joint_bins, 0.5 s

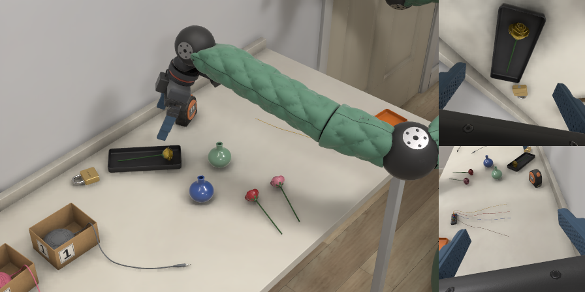R joints 42 44 -17 133 -111 76 4, 680 -182 279, 60 64 -48, 77 -62 12, 110. L joints 80 26 -64 63 -123 85 -144, 1089 221 125, 39 3 -92, -8 100 0, 110. Torso joints 525. Camera 933 1573 1140, 1 -78 -63, -100 -1 -1

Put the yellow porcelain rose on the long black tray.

done
